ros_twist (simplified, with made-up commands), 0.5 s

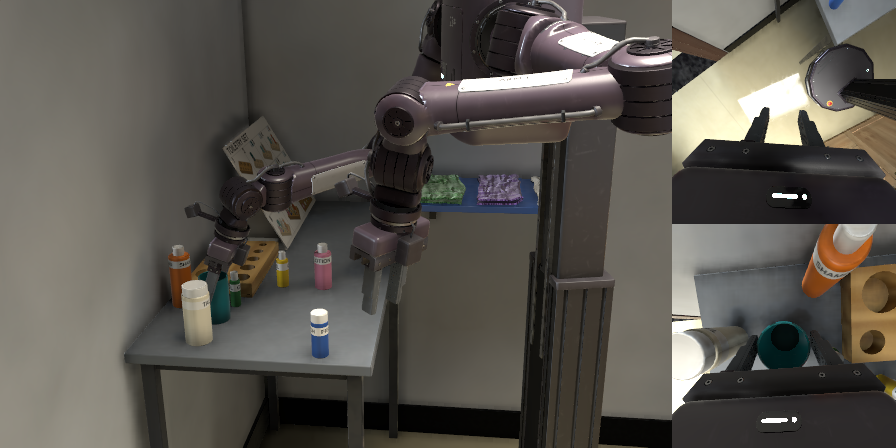R 591 -96 67, 33 -8 -94, -23 -97 0, 73. L 306 360 233, 11 -13 -98, -76 -65 0, 41. Base. Camera 440 1358 688, -7 -94 -32, -100 8 -2

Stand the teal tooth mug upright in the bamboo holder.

right_twist: {linear: {x: 0.001, y: 0.000, z: -0.006}, angular: {x: 0.00, y: 0.00, z: 0.00}}
right_gripper: {position: 0.069}
left_twist: {linear: {x: 0.000, y: 0.000, z: 0.000}, angular: {x: 0.00, y: 0.00, z: 0.00}}
left_gripper: {position: 0.041}
cmd_vel: {linear: {x: 0.000, y: 0.000}, angular: {z: 0.000}}
